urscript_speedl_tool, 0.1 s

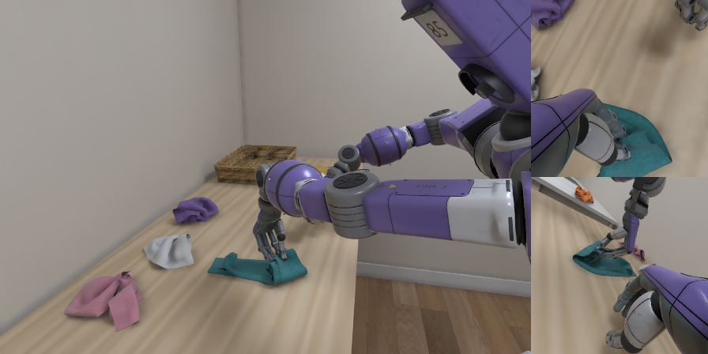R 149 465 1008, -18 98 -11, -83 -21 -52, 28, tips 15 25 124, 21 68 125, 4 69 125, -12 69 122. L 25 482 821, 29 87 -39, 53 -49 -70, 1, tips 16 -35 126, 22 -52 126, 4 -50 127, -13 -47 122. Base. Camera 1333, -1 30 95, 100 3 0

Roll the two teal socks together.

speedl(in_tool([0.000, 0.000, 0.000, 0.00, 0.00, 0.00]), a=5) # right
rq_move(181) # right
set_thumb([0.000, 0.000, 0.000]) # right
set_index([0.000, 0.000, 0.000]) # right
set_middle([0.000, 0.000, 0.000]) # right
set_ring([0.000, 0.000, 0.000]) # right
speedl(in_tool([-0.003, -0.055, -0.014, 0.34, -0.02, -0.01]), a=5) # left
rq_move(255) # left
set_thumb([0.000, 0.000, 0.000]) # left
set_index([0.000, 0.000, 0.000]) # left
set_middle([0.000, 0.000, 0.000]) # left
set_ring([0.000, 0.000, 0.000]) # left
set_base([0.000, 0.000, 0.00])
